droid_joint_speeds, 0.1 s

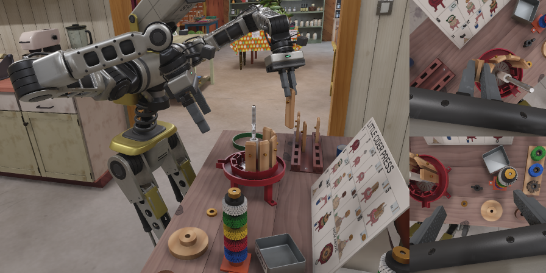R joints 144 72 -122 113 -72 78 10, 426 -296 1126, 37 20 -91, 48 -87 0, 110. L joints 119 28 -108 90 -72 63 18, 526 54 1098, 32 -28 -91, -66 -75 0, 11. Torso joints 409. Base. Camera 802 -896 1394, -49 77 -41, 86 51 -6

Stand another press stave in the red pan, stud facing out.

[0.00, -0.01, 0.00, 0.00, 0.00, 0.00, 0.01, 0.00, 0.31, -0.66, 0.02, 0.12, -0.08, 0.05, 1.38, 0.93, 0.000, 0.000, 0.000, 0.00]
